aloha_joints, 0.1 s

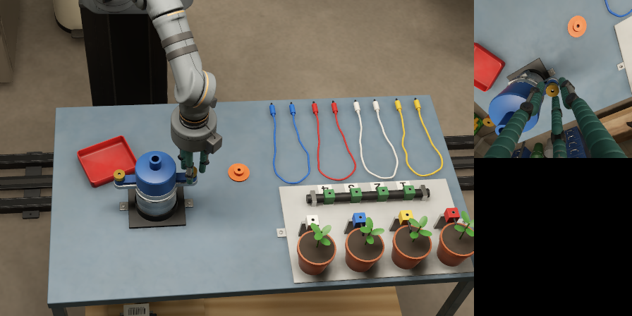R joints 2 -26 47 78 -17 64 -9, 625 174 148, 0 0 -100, -26 97 0, 35. Torso joints 823. Camera 1650 99 1634, -58 10 -81, 7 99 7
[0.036, -0.449, 0.825, 1.359, -0.301, 1.119, -0.155, 0.27, 0.823]

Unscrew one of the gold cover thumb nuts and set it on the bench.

[-0.007, -0.393, 0.815, 1.381, -0.297, 1.104, 0.361, 0.27, 0.823]
